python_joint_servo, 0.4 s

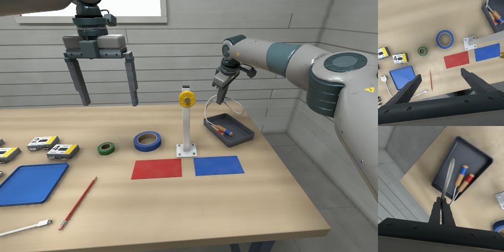R joints 108 9 -111 42 -75 69 -20, 897 -121 135, 40 6 -91, -73 62 -28, 5. L joints 130 35 -110 87 121 -97 48, 609 236 259, 0 0 -100, 0 -100 0, 128. Torso joints 571. Camera 146 3 468, 85 2 -53, 2 -100 0
right.servo_j([1.878, 0.165, -1.937, 0.740, -1.302, 1.200, -0.356])
right.gripper.move(0.005)
left.servo_j([2.270, 0.616, -1.918, 1.516, 2.120, -1.687, 0.833])
left.gripper.move(0.128)
torso.move(0.571)

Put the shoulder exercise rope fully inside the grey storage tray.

right.servo_j([1.862, 0.210, -1.970, 0.778, -1.285, 1.225, -0.009])
right.gripper.move(0.000)
